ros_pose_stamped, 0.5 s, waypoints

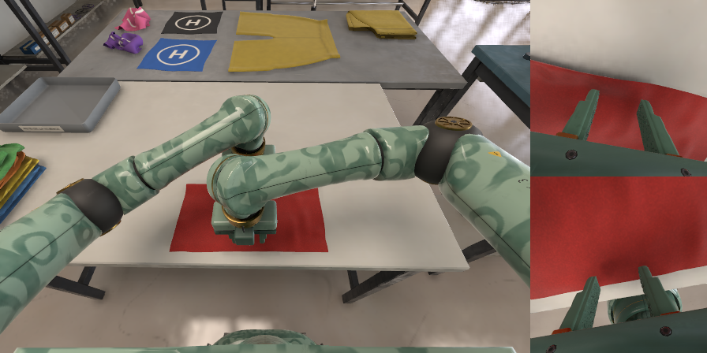R 343 35 39, 1 0 -100, 1 -100 0, 47. L 477 34 41, 0 0 -100, 2 -100 0, 46. Base. Head 0 54. Camera 159 0 515, 59 0 -81, 0 -100 0
right_pose: {position: {x: 0.3429, y: 0.0353, z: 0.0388}, orientation: {x: 1.000, y: 0.004, z: 0.003, w: 0.000}}
right_gripper: {position: 0.0469}
left_pose: {position: {x: 0.4772, y: 0.0337, z: 0.0405}, orientation: {x: 1.000, y: 0.008, z: -0.002, w: 0.000}}
left_gripper: {position: 0.0464}
base: {forward: 0.0000, left: 0.0000, turn_left: 0.000}
head: {pan: -0.002, tilt: 0.943}

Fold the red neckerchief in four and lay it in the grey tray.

right_pose: {position: {x: 0.3427, y: 0.0363, z: 0.0143}, orientation: {x: 1.000, y: 0.004, z: 0.004, w: 0.000}}
left_pose: {position: {x: 0.4764, y: 0.0346, z: 0.0164}, orientation: {x: 1.000, y: 0.009, z: -0.002, w: 0.000}}
base: {forward: -0.0001, left: 0.0000, turn_left: 0.000}
